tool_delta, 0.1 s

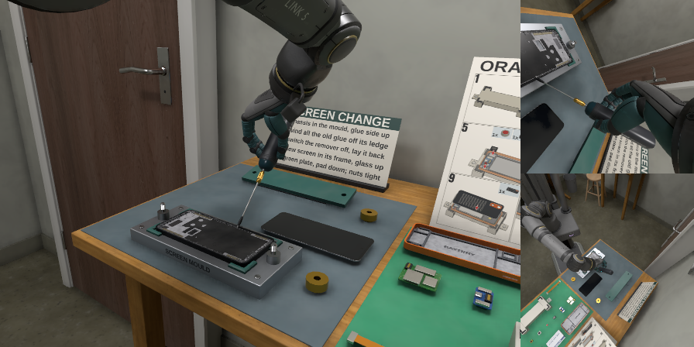R 19 167 560, 21 93 31, -83 0 56, 21, tips 11 22 104, 19 55 105, 5 55 105. Base. Camera 286, 1 34 94, 100 -2 0

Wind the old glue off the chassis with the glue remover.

R501502499500500500485t502517495i499492498m499492497 B500500500
